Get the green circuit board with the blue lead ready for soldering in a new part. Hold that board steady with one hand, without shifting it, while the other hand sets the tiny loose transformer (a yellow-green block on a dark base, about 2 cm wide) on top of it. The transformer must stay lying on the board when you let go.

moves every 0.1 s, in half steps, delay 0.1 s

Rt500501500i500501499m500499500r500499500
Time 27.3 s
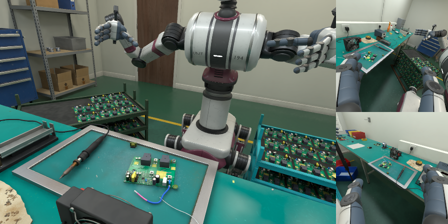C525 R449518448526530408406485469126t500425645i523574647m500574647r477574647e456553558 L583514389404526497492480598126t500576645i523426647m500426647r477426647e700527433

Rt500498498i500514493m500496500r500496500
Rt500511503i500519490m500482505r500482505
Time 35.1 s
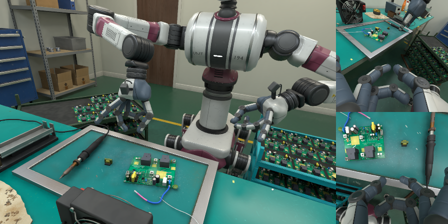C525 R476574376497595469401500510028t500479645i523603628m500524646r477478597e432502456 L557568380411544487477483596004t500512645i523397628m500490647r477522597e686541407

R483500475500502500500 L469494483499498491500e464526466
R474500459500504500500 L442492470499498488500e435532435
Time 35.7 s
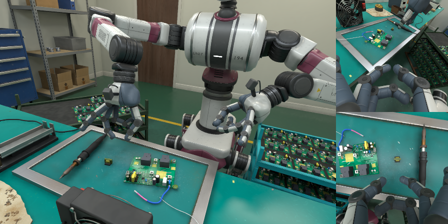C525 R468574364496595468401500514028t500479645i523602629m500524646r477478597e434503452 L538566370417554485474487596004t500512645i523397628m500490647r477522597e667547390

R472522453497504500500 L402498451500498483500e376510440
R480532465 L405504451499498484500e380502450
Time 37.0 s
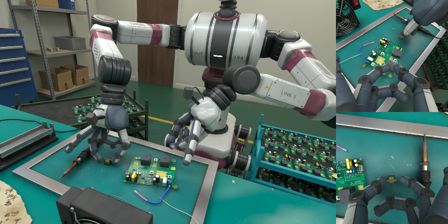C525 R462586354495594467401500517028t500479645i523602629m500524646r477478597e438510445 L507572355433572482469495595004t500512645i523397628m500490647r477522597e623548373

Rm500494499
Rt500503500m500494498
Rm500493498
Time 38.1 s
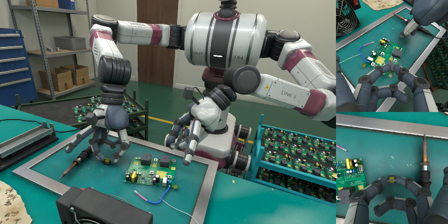C525 R462586354495594467401500517017t500482645i523602629m500517645r477478597e438510445 L507572355433572482469495595004t500512645i523397628m500490647r477522597e623548373

hold
R502486499500508500500 L497508500
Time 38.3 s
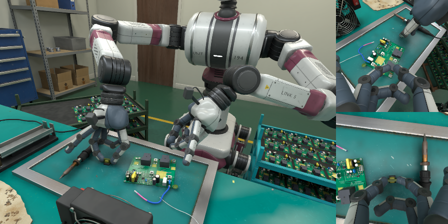C525 R462586354495594467401500517017t500483645i523602629m500517645r477478597e438510445 L507572355433572482469495595004t500512645i523397628m500490647r477522597e623548373

R506468498500516500500 L494516499
R520444498500524500500 L491522497
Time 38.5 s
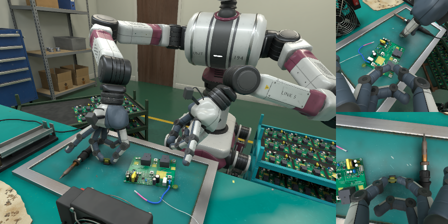C525 R462585353494594467402500519017t500483645i523602629m500518646r477478597e438510445 L506572355433572482469495595004t500512645i523397628m500490647r477522597e623548373

R537434496500530500500 L491526497
R560444492500532500500 L491528497
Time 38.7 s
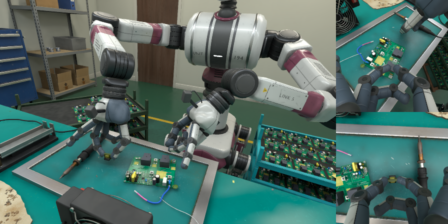C525 R464579353491594468404500527017t500483645i523602629m500518646r477478597e439507444 L506575355433572482469495595004t500512645i523397628m500490647r477522597e622549374

R576470491501532502500 L491528497
R575504492501530502500e547500455 L491522497
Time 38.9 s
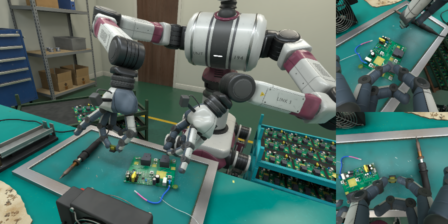C525 R470573353488594469407501538017t500483645i523602629m500518646r477478597e443502441 L505577354433572482469495595004t500512645i523397628m500490647r477522597e621550374

R559530493500528500500 L493516497
R534540496500524500500 L494512499502500499500
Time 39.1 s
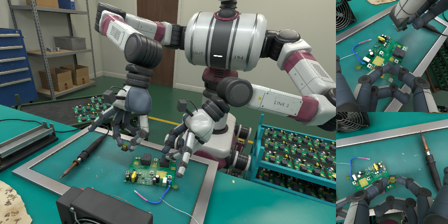C525 R478572352484594471412500548017t500483645i523602629m500518646r477478597e448502436 L503580354433572482470495595004t500512645i523397628m500490647r477522597e620551375

R515532497500518500500 L497508500
R504518499 L498508501
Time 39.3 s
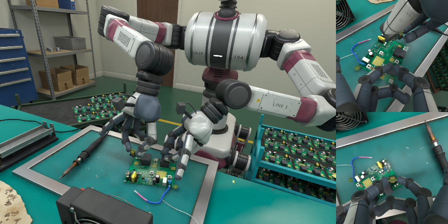C525 R482577351481594472417500556017t500483645i523602629m500518646r477478597e451504433 L503581354433572482470495595003t500512645i523397628m500491647r477522597e620551375

Lt500499500
Lm500499500
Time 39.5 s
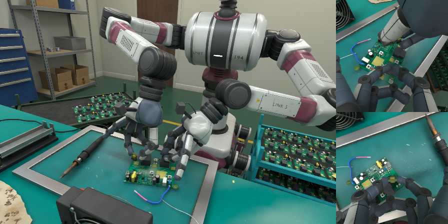C525 R482579351480594473419500559017t500483645i523602629m500518646r477478597e452505432 L503581354433572482470495595003t500511645i523397628m500491647r477522597e620551375

R500500500
hold
R499502498
R499508498
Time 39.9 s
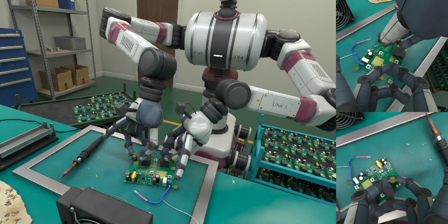C525 R482579351480594473419500559017t500483645i523602629m500518646r477478597e452505432 L503581354433572482470495595003t500511645i523397628m500490646r477522597e620551375

R499516498
R500520500
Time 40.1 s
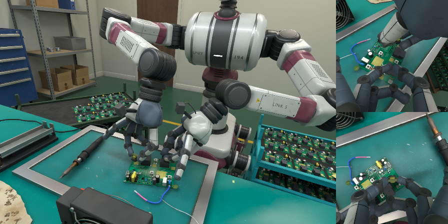C525 R482580351480594473419500559017t500483645i523602629m500518646r477478597e452505432 L503581354433572483470495595003t500511645i523397628m500490646r477522597e620551375

R500520500
R499518498
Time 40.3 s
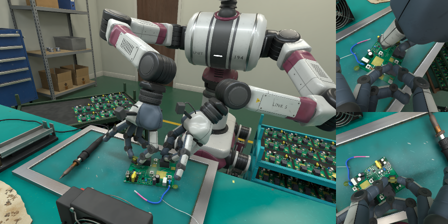C525 R482582351480594473419500559017t500483645i523602629m500518646r477478597e452506431 L503581354433572483470495595003t500511645i523397628m500490646r477522597e620551375

R497514500498502501500
R497510500
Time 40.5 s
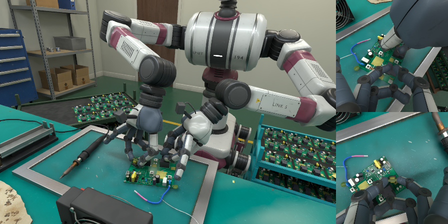C525 R482584351480594473419500559017t500483645i523602629m500518646r477478597e452507431 L503581354433572483470495595003t500511645i523397628m500490646r477522597e620551375

hold
hold
